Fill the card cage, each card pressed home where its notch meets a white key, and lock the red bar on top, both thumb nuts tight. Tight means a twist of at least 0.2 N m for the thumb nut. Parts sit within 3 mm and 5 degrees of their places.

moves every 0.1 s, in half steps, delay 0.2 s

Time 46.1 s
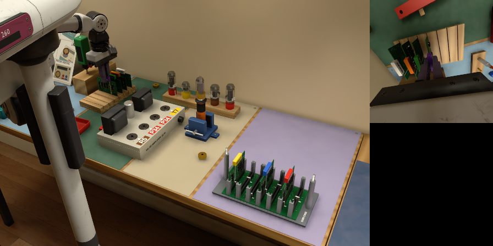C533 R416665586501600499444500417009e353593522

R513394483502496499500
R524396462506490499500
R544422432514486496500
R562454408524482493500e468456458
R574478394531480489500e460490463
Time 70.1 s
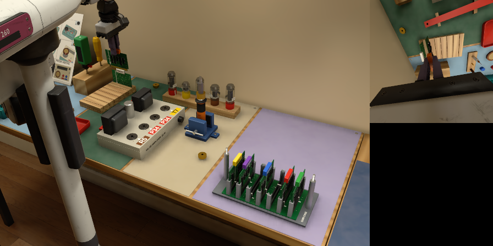C533 R431640582503599511452511413009e355580520

R564490381530474476500e465498472
R567490381523472472500e478518490
R567490381514470469500e494518501
R568490383501468469500
R572492381489466469500
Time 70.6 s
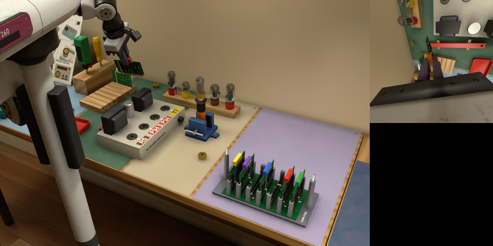C533 R446636552515591537477540411009e348578514

R576494381479464473500
R579496382475460473500
R584496383471460475500
R588496385470458476500
R590498389470460476500e612512552
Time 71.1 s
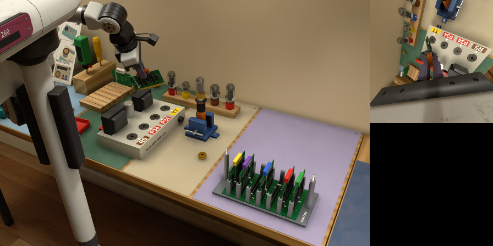C533 R464635522526591533516529406009e362576522

R595498393471460475500e621526552
R598500398473462474500e627518539
R602502401472462477500e633498521
R603502402473464486500e643494511
R602504405470466497500e651492497
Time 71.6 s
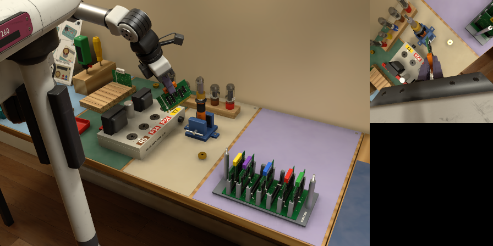C533 R487634495535592520550500414009e393577532

R601506408469470511500e659494483
R602506410470472520500
R600506411477474528500
R599506412482476532500
R599510412486478531500
